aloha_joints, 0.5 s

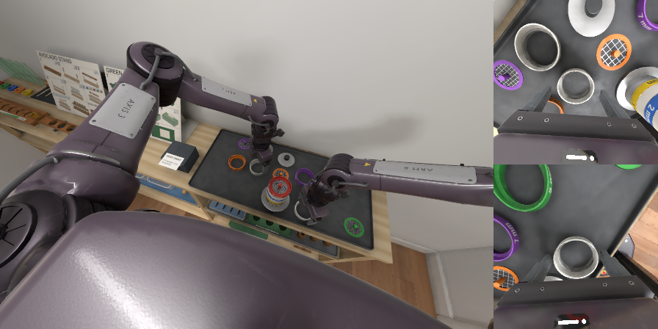R joints 91 29 -125 108 -57 -9 46, 388 -124 26, 0 0 -100, -87 -50 0, 95. L joints 95 19 -124 83 -58 8 110, 514 112 60, 0 0 -100, -71 -71 0, 95. Torso joints 776. Base. Camera 122 24 673, 50 19 -84, 35 -94 0
[1.658, 0.338, -2.165, 1.450, -1.016, 0.145, 1.913, 0.86, 1.586, 0.512, -2.180, 1.878, -0.990, -0.162, 0.795, 0.86, 0.776, 0.000, 0.000, 0.000]

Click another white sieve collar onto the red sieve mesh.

[1.658, 0.338, -2.165, 1.450, -1.016, 0.145, 1.913, 0.86, 1.588, 0.513, -2.180, 1.879, -0.991, -0.161, 0.795, 0.65, 0.776, 0.000, 0.000, 0.000]
